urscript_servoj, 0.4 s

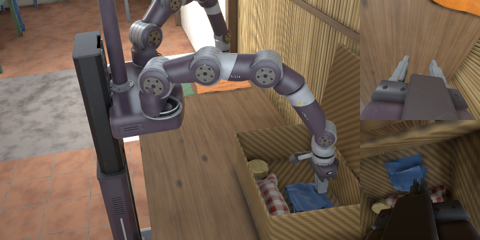R joints 23 74 5 67 4 29 -22, 538 -383 119, 9 0 -100, -7 -100 -1, 7. L joints 30 48 27 81 0 24 60, 425 398 161, -1 0 -100, 100 0 -1, 56. Torso joints 885. Base. Camera -17 -1209 1011, 11 83 -54, 98 -18 -8
servoj([0.4021, 1.2932, 0.0823, 1.1719, 0.0703, 0.5121, -0.3921]) # right
rq_move(236) # right
servoj([0.5247, 0.8407, 0.4794, 1.4112, 0.0030, 0.4182, 1.0443]) # left
rq_move(102) # left
set_torso([0.885])
set_base([0.000, 0.000, 0.0000])

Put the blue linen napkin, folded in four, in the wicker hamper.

servoj([0.4430, 1.4859, 0.0599, 0.9860, 0.1026, 0.4857, -0.4616]) # right
rq_move(255) # right
set_base([0.000, 0.000, -0.0001])
